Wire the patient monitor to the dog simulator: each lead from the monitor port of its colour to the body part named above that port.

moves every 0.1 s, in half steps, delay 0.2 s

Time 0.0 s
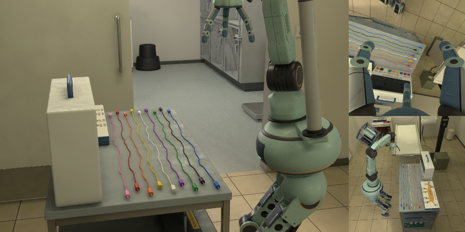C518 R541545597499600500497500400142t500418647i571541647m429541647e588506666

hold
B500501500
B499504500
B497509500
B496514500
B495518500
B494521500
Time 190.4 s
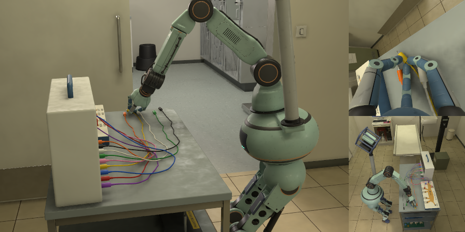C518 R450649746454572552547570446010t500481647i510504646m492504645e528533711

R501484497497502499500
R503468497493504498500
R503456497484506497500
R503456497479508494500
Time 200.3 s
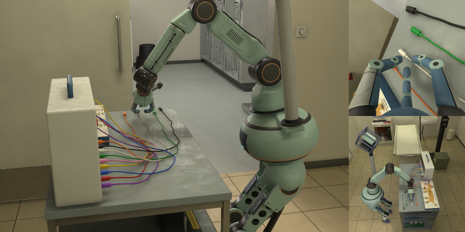C518 R463642728487572569514570430023t500481647i517510647m483510646e528534698

hold
hold
R494508515500496500500
R488516529500490500500
R486522534500490500500
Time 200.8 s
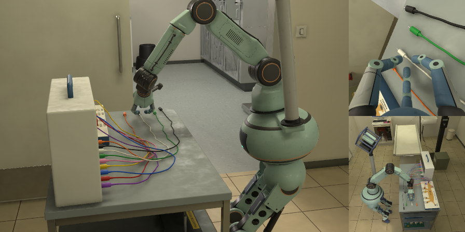C518 R462643729486572568514570430023t500481647i517510647m483510646e527534699

R489522531500492500500
R492524520
R497520511500498500500
R499512504
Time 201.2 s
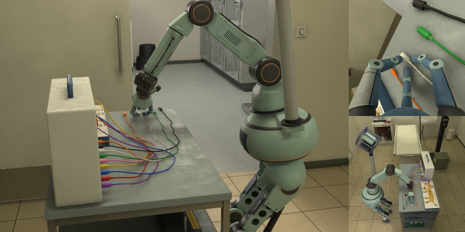C518 R460648736483572567518570431023t500481647i517510647m483510646e525536702

Rm500502501
Ri501504501
Ri502505502m500505502
Ri490497500m511497500
Ri483494495m516495495
Ri485494495m515495495
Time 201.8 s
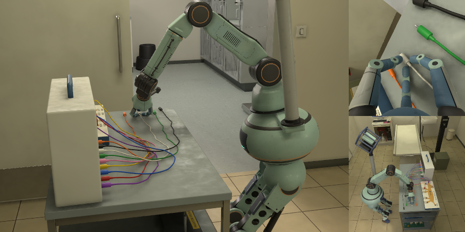C518 R459649736482572567519570431020t500481647i516507645m484506645e524537702

Ri491498497m508499498
Ri492501497m507501498
hold
Rm507502498
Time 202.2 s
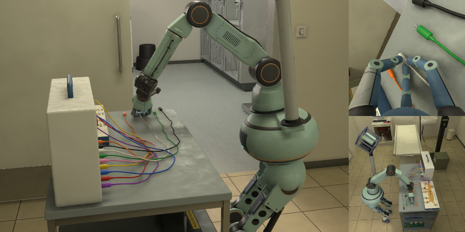C518 R459649736482572567519570431009t500481647i509503646m491503645e524537702

hold
hold
hold
R499484498496500501500
R501466496492502501500
